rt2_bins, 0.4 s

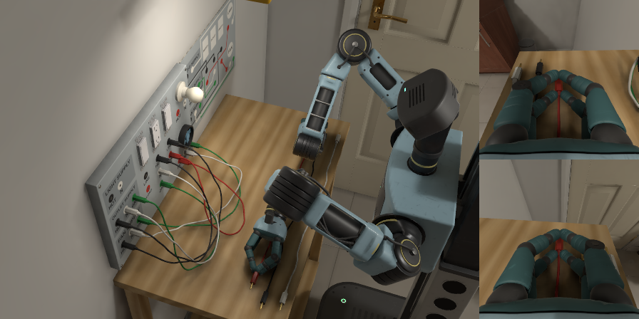R 368 -319 28, 8 -91 -42, -100 -9 0, 0, tips 19 -4 132, 19 7 132, -19 8 131, -19 -10 131. L 372 251 29, 4 91 -40, 100 -5 0, 0, tips 19 6 131, 19 -7 131, -19 -9 130, -19 10 131. Base. Camera 170 964 1169, 23 -66 -71, -94 -34 0

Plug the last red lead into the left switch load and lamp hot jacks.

0 128 131 143 128 128 128 255 128 128 128 128 128 128 128 128 128 128 128 128 128 125 143 128 128 128 255 128 128 128 128 129 128 128 129 127 128 127 127 128 128 128
